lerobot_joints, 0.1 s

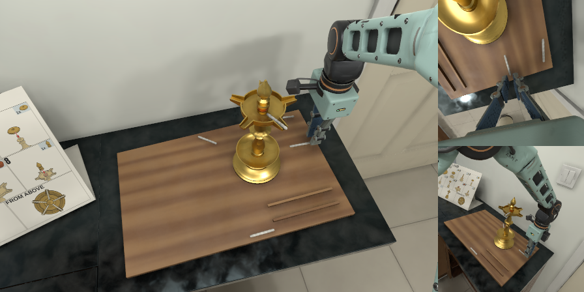R joints 23 47 12 81 -10 53 79, 597 -150 50, 1 1 -100, 100 4 1, 14. Torso joints 337. Base. Camera 206 119 657, 55 -4 -83, -14 -99 -5
{"j1.pos": 22.6, "j2.pos": 47.1, "j3.pos": 11.7, "j4.pos": 80.8, "j5.pos": -10.2, "j6.pos": 52.6, "j7.pos": 79.1, "grip.pos": 10, "t1.pos": 337.4, "forward.pos": 0.0, "left.pos": 0.0, "turn_left.pos": 0.0}

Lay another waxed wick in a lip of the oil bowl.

{"j1.pos": 22.5, "j2.pos": 47.3, "j3.pos": 11.7, "j4.pos": 80.9, "j5.pos": -10.2, "j6.pos": 52.3, "j7.pos": 79.0, "grip.pos": 10, "t1.pos": 337.3, "forward.pos": -0.1, "left.pos": 0.1, "turn_left.pos": 0.0}
